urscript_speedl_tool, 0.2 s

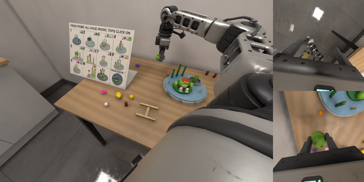R 149 289 560, 0 100 1, -12 1 -99, 45. L -456 268 -15, 0 100 0, 10 0 99, 110. Base. Head -40 47. Camera 401, 0 73 69, 100 0 0

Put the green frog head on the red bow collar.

speedl(in_tool([0.136, 0.191, -0.102, 0.01, 0.02, 0.07]), a=5) # right
rq_move(176) # right
speedl(in_tool([0.000, 0.000, 0.000, 0.00, 0.00, 0.00]), a=5) # left
rq_move(0) # left
set_base([0.000, 0.000, 0.00])
set_head([0.00, 0.00])
